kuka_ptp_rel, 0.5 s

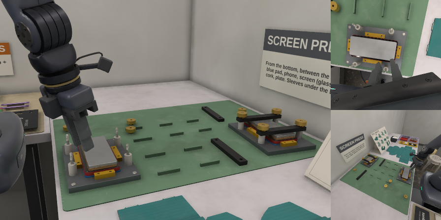R joints 29 18 135 31 21 -82, 290 -82 80, 21 9 -97, 41 -91 0, 24. Torso joints 523. Base. Camera 236 -635 320, 37 88 -31, 92 -38 1

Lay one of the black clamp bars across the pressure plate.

PTP_REL {A1 -11.18, A2 13.53, A3 -25.29, A4 -17.18, A5 14.18, A6 4.59}
GRIP(30.4)
